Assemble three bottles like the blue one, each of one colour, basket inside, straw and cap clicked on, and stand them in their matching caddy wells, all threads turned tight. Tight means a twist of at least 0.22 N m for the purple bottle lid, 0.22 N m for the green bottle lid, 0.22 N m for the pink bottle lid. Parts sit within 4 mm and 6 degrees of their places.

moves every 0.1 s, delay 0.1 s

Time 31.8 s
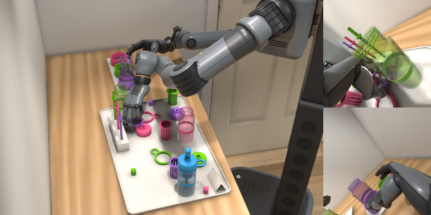C539 R476768659443525422419500559075t517501623i528593625m506593625r487540567e611748683 L474784579509598482541513590055t517488623i527418624m506416624r487460565e520706537

Lr500500497
Lr500500497
Lm500505499r500500497
L502495499
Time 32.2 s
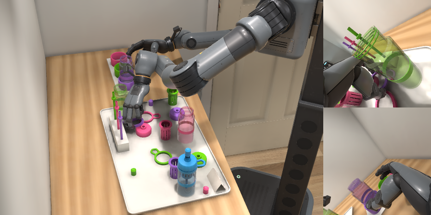C539 R476768659443525422419500559075t517501623i528593625m506593625r487540567e611748683 L474784579509598482541513590054t517488623i527418625m506417625r487459561e520706537

L504487499r500499497
L505481499
L506479499
L505475499r500499498e499487492
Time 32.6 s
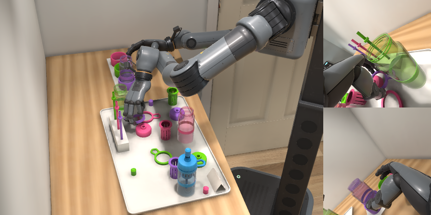C539 R476768659443525422419500559075t517501623i528593625m506593625r487540567e611748683 L475778579509598482541513590054t517488623i527418625m506417625r487459558e520704535

L503471499e498484492
L501462500e495476493
L500452501e492462493
L499448506500507500500e492455494
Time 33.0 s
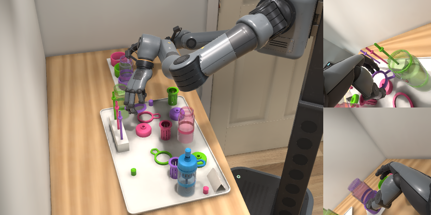C539 R476768659443525422419500559075t517501623i528593625m506593625r487540567e611748683 L476764578509598483541512590054t517488623i527418625m506417625r486458557e519697531

L498452515501517501500e496462494
L497464523503525501500
L495477528503530501500
L494487530504533501500
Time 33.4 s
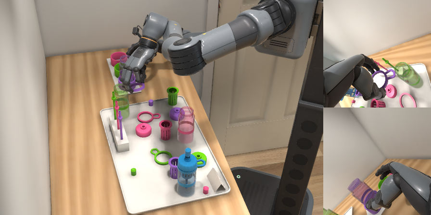C539 R476768659443525422419500559075t517501623i528593625m506593625r487540567e611748683 L475746586502599484564511576054t517488623i527418625m506417625r486458557e517681529

L494493530504535501500
L494496530505535501500
L494498530505535500500e506491491
L494501530505535499500e505491492
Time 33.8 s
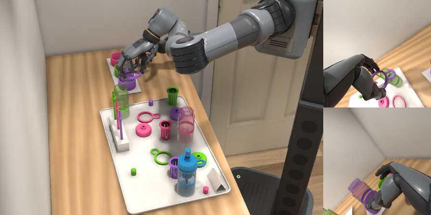C539 R476768659443525422419500559075t517501623i528593625m506593625r487540567e611748683 L472743599495599490593508535054t517488623i527418625m506417625r486458556e519678526

L494502531505534499500
L493504530505534498500
L492504530505535498500
L492505530505535497500
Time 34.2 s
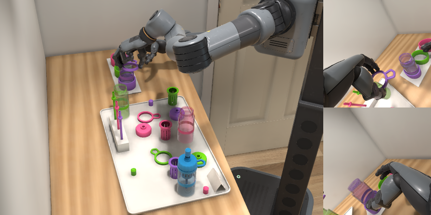C539 R476768659443525422419500559075t517501623i528593625m506593625r487540567e611748683 L469744612494600499599505485054t517488623i527418625m506417624r486458556e520676524

L493506530504534497500
L493507531504534496500e491497511
L492508531503534495500e487494518
Re500499499 L491507530503534496500e484492525
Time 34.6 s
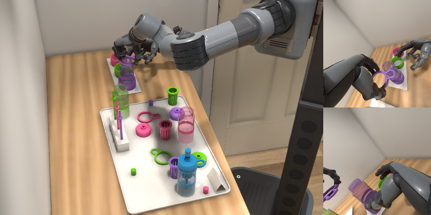C539 R476768659443525422419500559075t517501623i528593625m506593625r487540567e611748683 L467747626501600505578502438054t517488623i527418625m506417624r486458556e519675526

Re500499498 L491508529502532496500e482492530
L492507527501529497500
L494505523501524497500
L497503515501517498500
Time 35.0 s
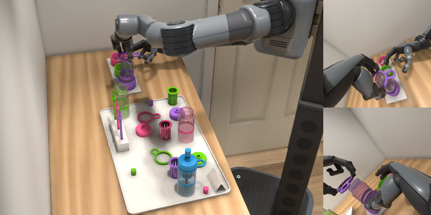C539 R476768659443525422419500559075t517501623i528593625m506593625r487540567e611748682 L463750638509599504543500410054t517488623i527418625m506417624r486458556e511673538

L500501507
L501501501500502500500
hold
hold
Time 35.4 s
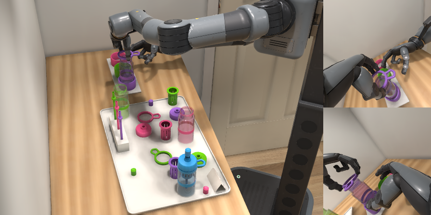C539 R476768659443525422419500559075t517501623i528593625m506593625r487540567e611748682 L463750641511599504533500405054t517488623i527418625m506417624r486458556e509675544

L500500499501499498500
L498501498502498494500
L496501497503498491500
L496500497504498489500
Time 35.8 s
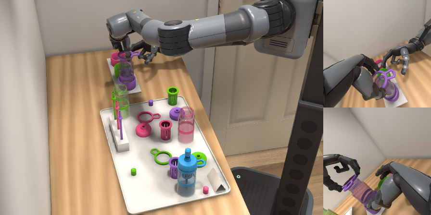C539 R476768659443525422419500559075t517501623i528593625m506593625r487540567e611748682 L463751640517598506534500406054t517488623i527418625m506417624r486458556e509676544

L497501497503498490500
L497502498503498492500
L498503499502499494500
L499504500501499497500
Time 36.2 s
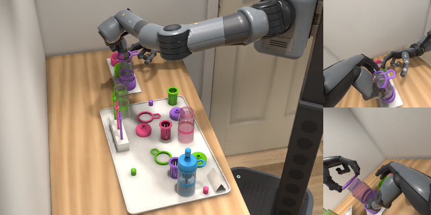C539 R476768659443525422419500559075t517501623i528593625m506593625r487540567e611748682 L462751639530595512537500407054t517488623i527418625m506417624r486458556e509680545

L501504500
L503504500
L504503501
L505503502499500502500
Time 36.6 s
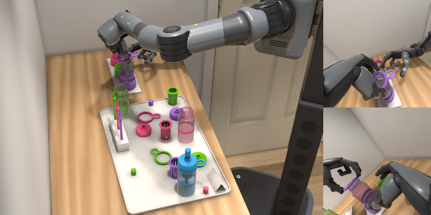C539 R476768659443525422419500559075t517501623i528593625m506593625r487540567e611748682 L462753639531594512538500407054t517488623i527418625m506417624r486458556e509681545

L504503502498500505500
L503503501497500508500
L502503500497500510500
L501504500497500511500e500488498
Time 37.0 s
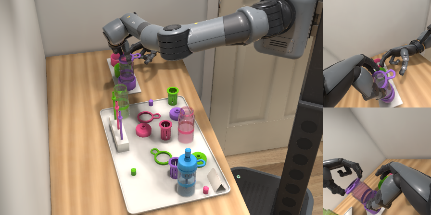C539 R476768659443525422419500559075t517501623i528593625m506593625r487540567e611748682 L464755640523597509538500407054t517488623i527418625m506417624r486458556e509680545

L501504500497500509500
L501504500498501506500
L501506500
L500506500
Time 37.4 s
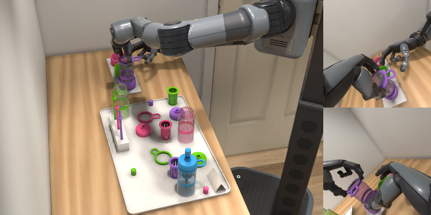C539 R476768659443525422419500559075t517501623i528593625m506593625r487540567e611748682 L463756640512599505537501407054t517488623i527418625m506417624r486458556e509676544

L500506500
L500505500
L500504500
hold
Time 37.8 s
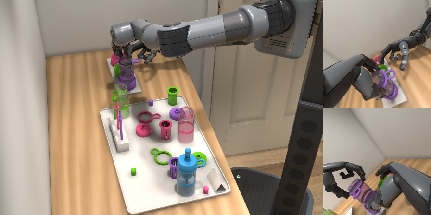C539 R476768659443525422419500559075t517501623i528593625m506593625r487540567e611748682 L463759640512599505537501407054t517488623i527418625m506417624r486458556e509677545

hold
Lt500493500i500503500m500503500
Lt500497500i500501500m500501500
Lt500501500i500499500m500499500
Lt500501500m500499500
Lt500502500i500498500m500498500
L500501500t500502500i500497500m500498500
Lt500505500i500495500m500495500r500500501
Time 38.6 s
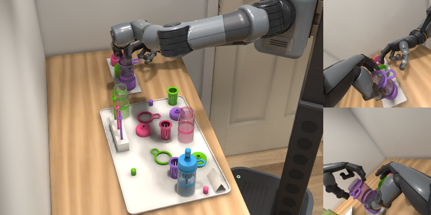C539 R476768659443525422419500559075t517501623i528593625m506593625r487540567e611748682 L463759640512599505537501407058t517490623i527417625m506415625r486458556e509678545

Lm500497500r500501505
Lt500503500
Lr500501505
L500498500r500501505
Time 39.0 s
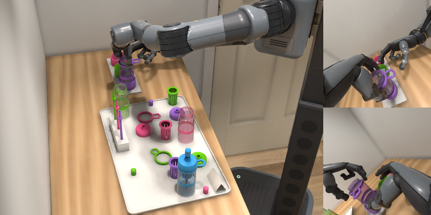C539 R476768659443525422419500559075t517501623i528593625m506593625r487540567e611748682 L463759640512599505537501407066t516494623i527412625m506412625r487459560e509678545

L500489499r500501505
L501479497t500496500i500503500m500502500
L506473486500503501500t500495500i500505500m500505500r500500502
L512473472500506501500t500498500i500501500m500501500
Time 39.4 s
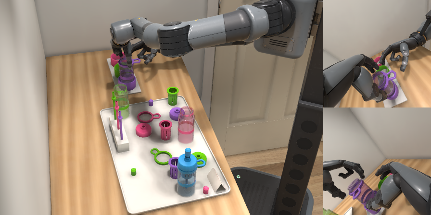C539 R476768659443525422419500559075t517501623i528593625m506593625r487540567e611748682 L463755639511599505537501407066t516494623i527412625m506412625r487460566e509676543

L517479457499509501500t500495500i500502500m500502500r500500499
L521489447499511501500t500498500i500502500m500502500r500500501
L523497442499512501500t500497500i500502500m500502500r500501500e527487462
L523502441499512501500t500501500m500502500r500500501e529488465
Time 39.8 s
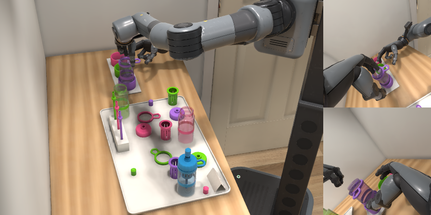C539 R476768659443525422419500559075t517501623i528593625m506593625r487540567e611748683 L470746623510599503525501403057t517489623i527416625m506415625r487460566e517669528

L523505442499513501500t500501500e530488469
L524507442499513501500
L523509442500513501500
L523511442500512501500
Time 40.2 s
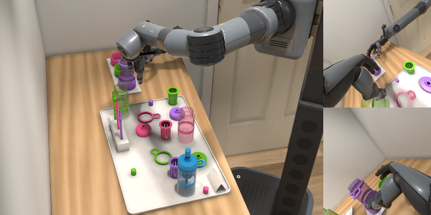C539 R476768659443525422419500559075t517501623i528593625m506593625r487540567e611748682 L480748598507600501507500400056t517490623i527417625m506417625r487460567e530664514

L523512442499512500500
L523513442499512500500
L522514442500513501500
L522514442500513501500
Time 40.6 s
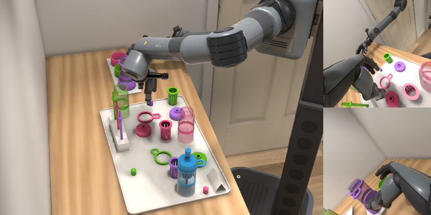C539 R476768659443525422419500559075t517501623i528593625m506593625r487540567e611748682 L490753573505600500490500401057t517490623i527417625m506417625r487460567e543659507

L522514443500512501500
L522515443500512501500
L523516443499512501500
L522516443499512501500
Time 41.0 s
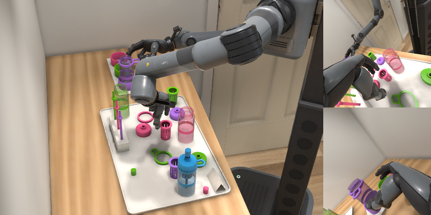C539 R476768659443525422419500559075t517501623i528593625m506593625r487540567e611748682 L499759549502600500471500404057t517490623i527417625m506417625r487460567e550655504

L521516446500511501500
L520515449500510501500
L516512460500508501500
L511508473500506501500
